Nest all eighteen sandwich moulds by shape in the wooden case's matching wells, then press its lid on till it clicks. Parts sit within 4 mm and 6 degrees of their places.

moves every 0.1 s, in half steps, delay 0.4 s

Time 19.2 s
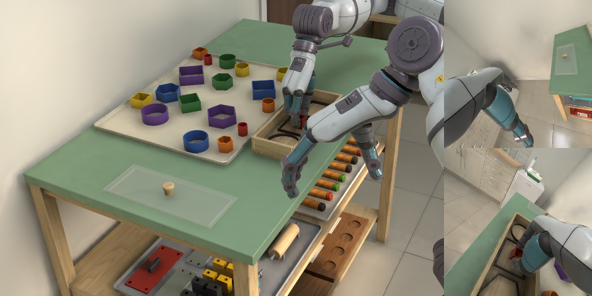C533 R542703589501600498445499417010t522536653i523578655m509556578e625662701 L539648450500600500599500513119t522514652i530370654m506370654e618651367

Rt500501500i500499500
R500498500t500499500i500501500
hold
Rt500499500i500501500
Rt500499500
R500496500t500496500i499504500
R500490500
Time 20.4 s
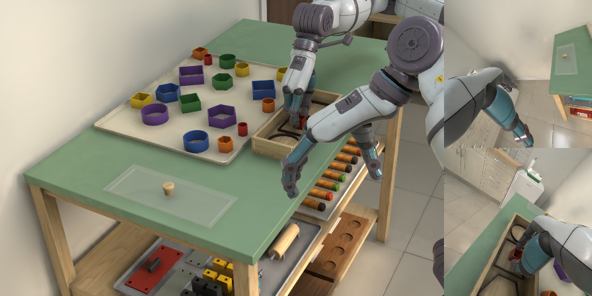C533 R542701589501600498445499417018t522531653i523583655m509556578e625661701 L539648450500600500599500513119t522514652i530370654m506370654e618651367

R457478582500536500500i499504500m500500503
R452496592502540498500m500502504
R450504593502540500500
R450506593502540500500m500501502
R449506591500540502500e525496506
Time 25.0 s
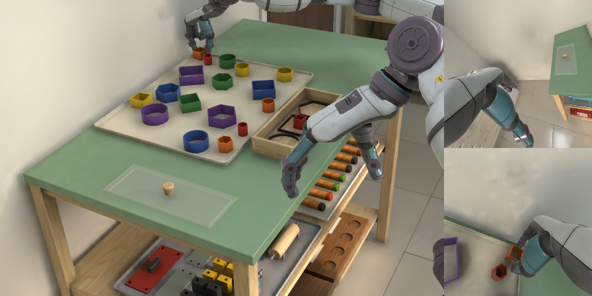C533 R473704714500600500426500567020t522529653i523585655m509554593e609658694 L539648449500600500599500513119t522514652i530370654m506370654e618651367

R500496500
R500478500t501510498i501490498m500500496
R502452496m500500496
R510428481m500500496
R521420462500498500500m500500496e517468507
R537440435500496500500e527474514
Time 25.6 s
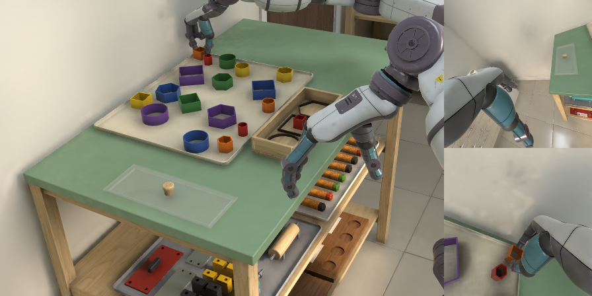C533 R473703714500600500426500567017t521531653i523583654m509554589e609658694 L539648450500600500599500513119t522514652i530370654m506370654e618651367

R549466412m500500496e540484519
R556492399500496498500
R558500397500494498500m500501497
R556502397498494498500
R557502395498496498500
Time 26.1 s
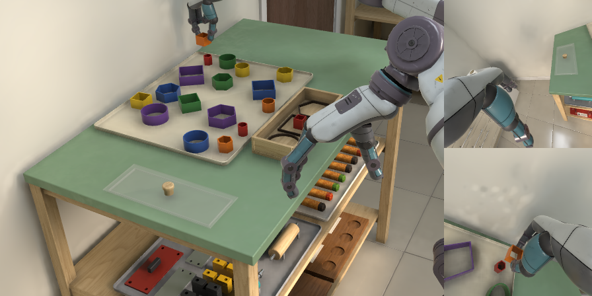C533 R479688704499600500425499566017t521531653i523582655m509554583e612652695 L539648449500600500599500513119t522514652i530370654m506370654e618651367

R557500395498496496500e521498508
R557502395498494496500e514490505
R556502397
R556500397498496498500
R557504395498494498500
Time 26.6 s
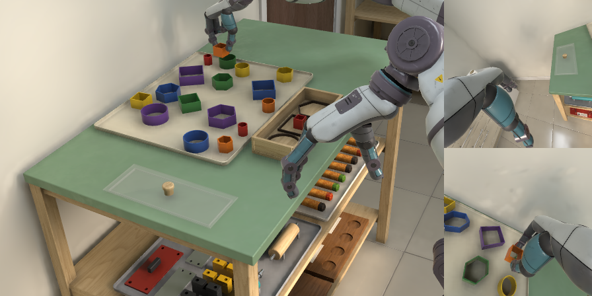C533 R493687678499600501423498563017t521531653i523582655m509555579e622653699 L539648450500600500599500513119t522514652i530370654m506370654e618651367

R557502395500494498500e496492498
R555502395500494498500
R555500395
R557502395498496496500
R557502395498494496500e469490487
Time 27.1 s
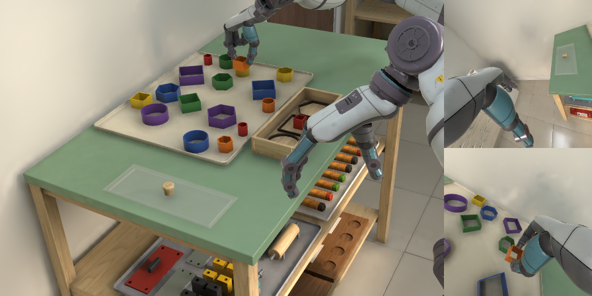C533 R508687652499600500420499560017t521531653i523582655m509555579e625652701 L539648450500600500599500513119t522514652i530370654m506370654e618651367

R555502395e460490483
R555502395500496498500e452488478
R555504395500494498500e448488474
R555506395e441490471
R555512395500496498500e433490463
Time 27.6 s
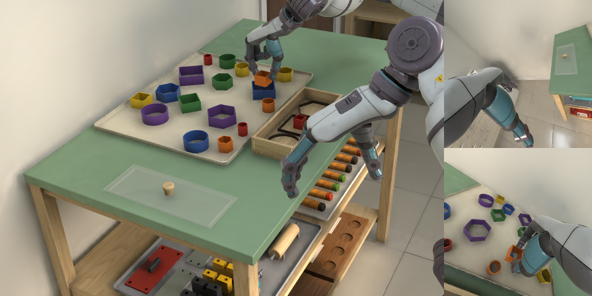C533 R522687626499600500417499556017t521531653i523582655m509555579e620650699 L539648450500600500599500513119t522514652i530370654m506370654e618651367

R554516399e432474459
R545520418e445460460
R531516439e461456471
R517508466e478470482
Re494486495
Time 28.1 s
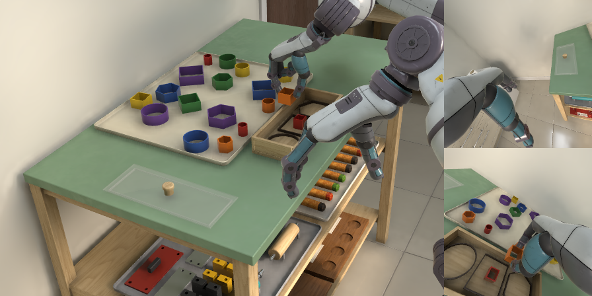C533 R537689600499600501416499554017t521531653i523582655m509555579e607648692 L539648450500600500599500513119t522514652i530370654m506370654e618651367

hold
R498500502498498498500
hold
hold
hold
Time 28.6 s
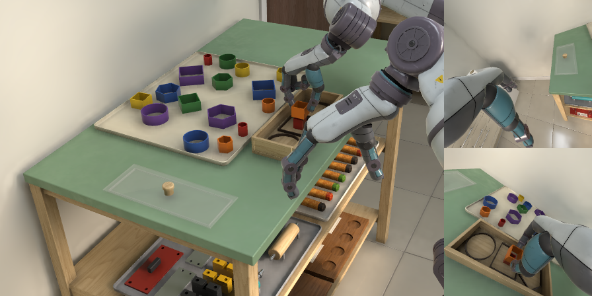C533 R543691589499600501416499553017t521531653i523582655m509555579e598640685 L539648449500600500599500513119t522514652i530370654m506370654e618651367

R498500502
R497504506496502500500
R497506508
R499510506
R500510502
R500512498
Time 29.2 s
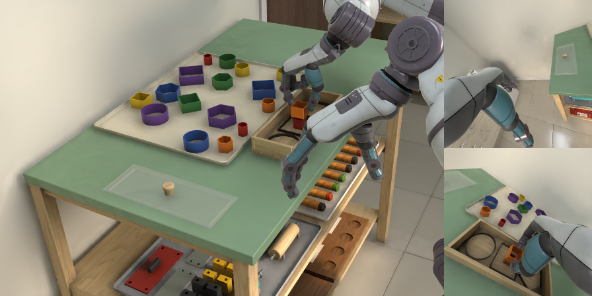C533 R542691590500600500415500553017t521531653i523582655m509555579e599640686 L539648449500600500599500513119t522514652i530370654m506370654e618651367

R500512498
R500512500
R500512502
R500512500
R500512500
